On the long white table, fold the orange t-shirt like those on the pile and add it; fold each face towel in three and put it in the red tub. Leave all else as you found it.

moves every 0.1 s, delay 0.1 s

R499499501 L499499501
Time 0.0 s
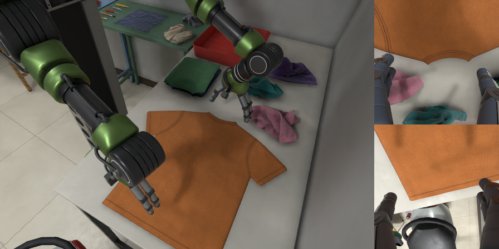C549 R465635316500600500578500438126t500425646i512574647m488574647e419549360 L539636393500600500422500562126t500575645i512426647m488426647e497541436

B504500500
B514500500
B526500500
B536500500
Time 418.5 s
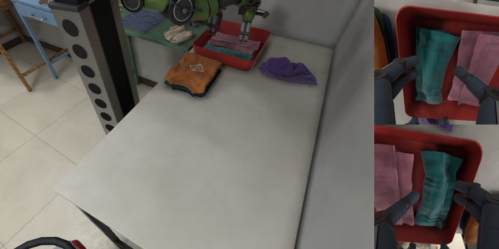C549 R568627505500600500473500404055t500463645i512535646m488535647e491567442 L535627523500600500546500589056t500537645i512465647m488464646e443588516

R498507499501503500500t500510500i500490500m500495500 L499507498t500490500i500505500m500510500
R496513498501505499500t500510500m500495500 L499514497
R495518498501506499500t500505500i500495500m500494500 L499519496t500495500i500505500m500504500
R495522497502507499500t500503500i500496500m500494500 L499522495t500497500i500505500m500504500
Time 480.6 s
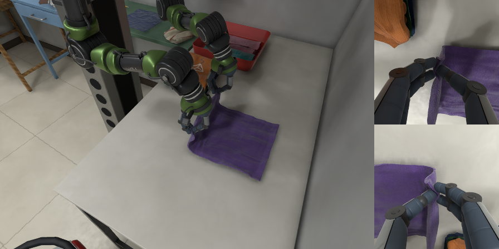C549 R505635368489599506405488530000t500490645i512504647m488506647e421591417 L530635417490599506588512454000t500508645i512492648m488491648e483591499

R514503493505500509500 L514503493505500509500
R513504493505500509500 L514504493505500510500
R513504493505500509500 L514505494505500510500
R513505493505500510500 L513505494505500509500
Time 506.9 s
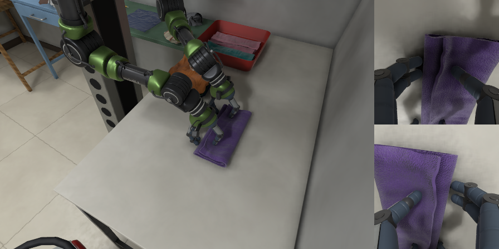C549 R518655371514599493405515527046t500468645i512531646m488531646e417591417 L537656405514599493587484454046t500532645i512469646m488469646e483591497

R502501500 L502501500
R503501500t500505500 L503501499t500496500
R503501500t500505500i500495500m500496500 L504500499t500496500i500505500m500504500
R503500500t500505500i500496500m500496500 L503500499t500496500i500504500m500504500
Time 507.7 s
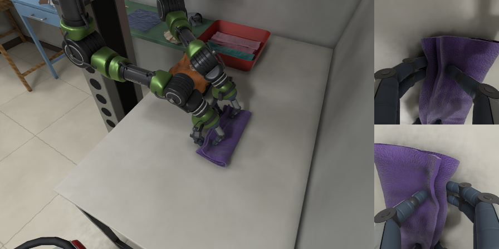C549 R520656371514599493405515527029t500477645i512522646m488523646e418591417 L539656404514599493587484454029t500524645i512479646m488477646e483591496

R503500499t500505500i500495500m500496500 L503500499i500505500m500504500
R503500500t500505500i500495500m500496500 L503500499t500497500m500504500
R504501500t500505500i500495500m500496500 L503501498t500497501i500505500m500504500
R504501500t500505500i500495500m500496500 L504500498t500497501i500505500m500505500
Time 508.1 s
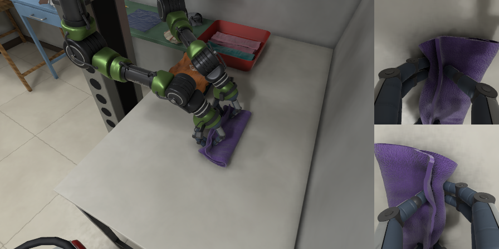C549 R521655370514599493405515527020t500482646i512517647m488519646e419591416 L540656404514599493587484454021t500520645i512483647m488481646e484591495

R504501499t500505500i500495500m500496500 L504500498t500497501i500505500
Rt500505500i500495500m500495500 Lt500496500i500505500m500505500
Rt500505500i500494500m500495500 L502501500t500495500i500506500m500505500
Rt500501500i500493500m500494500 Lt500495500i500506500m500506500
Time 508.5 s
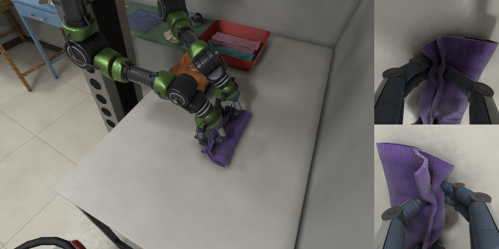C549 R522655370514599493405515527013t500486646i512514647m488517647e420591415 L541656403514599493587484454014t500516646i512486647m488484647e484590494

Ri500493499m500493499 Lt500495500i500507499m500506500
Ri500491499m500492499 L500502501t500500499i500508498m500507499
Ri500491498m500492498 Lt500500499i500509498m500508499
Ri500491499m500492499 Li500504498m500508498
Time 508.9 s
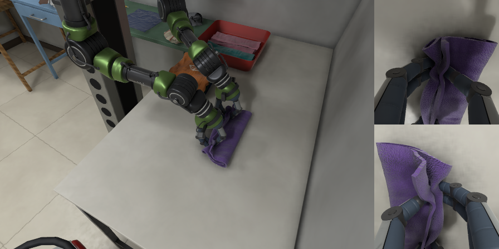C549 R522655370514599493405515527012t500484646i512511648m488515648e421591415 L541655403514599493587484454012t500516646i512489648m488487648e485590494

Ri500495498m500496499 Lm500508499
Rt500508497i500492496m500493497 Lt500498500m500508499
Rt500514494i500488494m500489495 Li500502499m500508499
Rt500517493i500486493m500487494 Lt500496499i500504499m500505498
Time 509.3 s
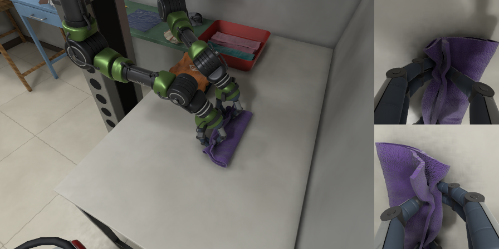C549 R522655370514599493405515527010t500484646i512508648m488513648e421591415 L541656403514599493587484454011t500518646i512490647m488490648e485590494

Ri500487494 Lt500490496i500508497m500509495
Lt500485494i500512495m500512494
Rm500489496 Lt500484494i500512495m500513494
hold
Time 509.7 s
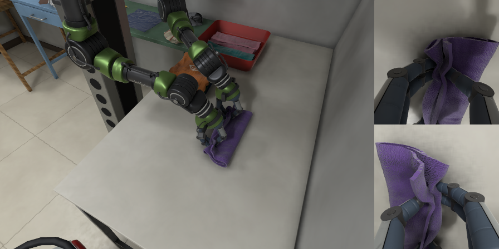C549 R522656370514599493405515527007t500485645i512507647m488511646e421591415 L541656403514599493587484454007t500516645i512493646m488492647e485590494

hold
R500495500500500501500 L500495501500500501500t500487495
R500488500500500502500 L501489500501500502500
R502478499501500503500 L502479500501500503500
R503470499501500503500 L503471499502500503500
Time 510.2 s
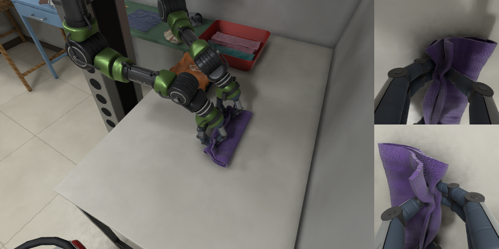C549 R522654370513599493405514527006t500486645i512507647m488510646e421592415 L541654403513599493588485454006t500515645i512493646m488493647e485590494

R504463499502500504500 L503463500502500504500
R505460499502499504500 L503459500502499504500
R507458500502498504500 L504457502502498504500
R508457500502497504500 L504456503502497504500
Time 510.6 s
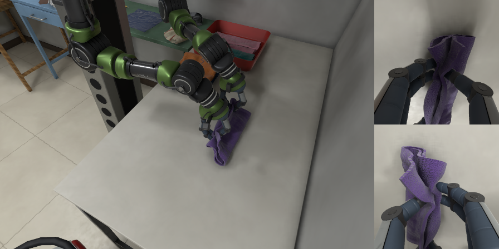C549 R524642369509600495404510527006t500486645i512507647m488510646e423592414 L542643403509599495588490454005t500515645i512494646m488493647e486590492

R509456501501496504500 L504457505502496504500
R508456502501495504500 L503457505502495504500
R507457503501494504500 L502457506502494504500
R506457504502494504500 L501456507501494503500
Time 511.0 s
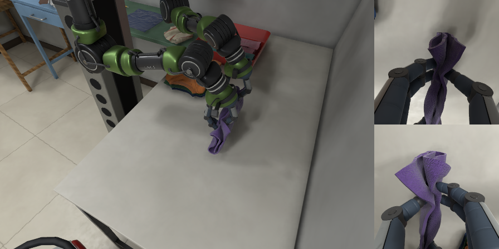C549 R527628370505600497403505523006t500486645i512507647m488510646e429592411 L544629404505600497591495458005t500515645i512494646m488493647e487589490

R505460504502494504500 L499459508501494503500
R505462504502495503500 L499462508501495503500
R504468504501495502500 L498469507502496503500
R503475504501496502500 L498476506501496502500
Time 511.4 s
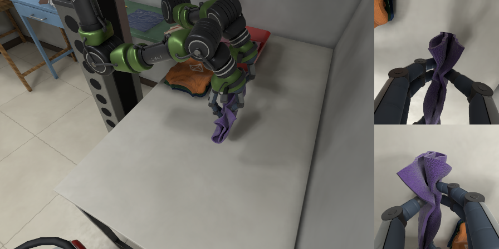C549 R529616371501600499401501516006t500486645i512507647m488510646e437592408 L543616406501600499593498464004t500515645i512494646m488493647e489588486

L498485504
R500492502
hold
hold
